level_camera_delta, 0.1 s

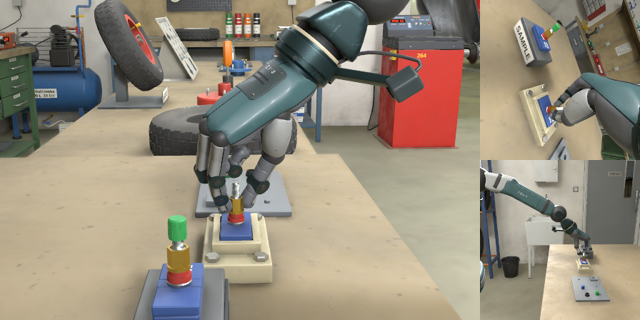R -6 178 507, -14 96 25, -90 -1 -44, 2, tips 14 33 124, 16 57 125, 7 43 73. Camera 240, 0 26 96, 100 1 0

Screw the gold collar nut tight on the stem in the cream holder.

R499501502473537492498t502512497i501490497m500500497
